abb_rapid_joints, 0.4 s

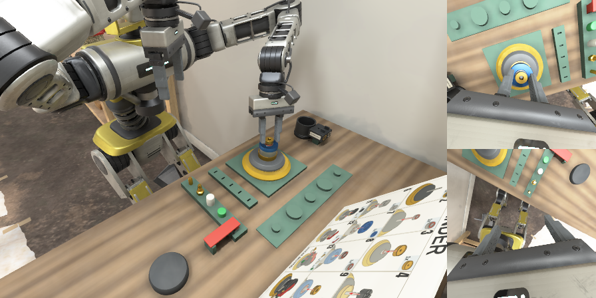R joints 118 24 -69 121 -51 102 -103, 230 -52 1071, 0 0 -100, 50 -87 0, 92. L joints 110 47 -108 122 93 -69 -146, 396 131 891, 17 -15 -97, -65 -76 0, 32. Torso joints 319. Base. Camera 639 -371 1289, -50 60 -63, 78 63 -1
T_ROB_R: MoveAbsJ [117.7,23.7,-68.9,121.1,-50.6,101.6,-103.4], vmax, fine, tool0;
T_ROB_R: g_MoveTo 92.0;
T_ROB_L: MoveAbsJ [110.3,46.7,-108.5,122.3,92.7,-69.0,-145.9], vmax, fine, tool0;
T_ROB_L: g_MoveTo 31.6;
Set_torso [319.0];
Set_base [0.0,0.0,0.0];

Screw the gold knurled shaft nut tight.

T_ROB_R: MoveAbsJ [117.8,23.7,-68.8,121.0,-50.6,101.6,-103.4], vmax, fine, tool0;
T_ROB_L: MoveAbsJ [110.4,38.3,-109.1,113.0,102.2,-78.1,-146.6], vmax, fine, tool0;
Set_base [-0.1,0.0,0.0];
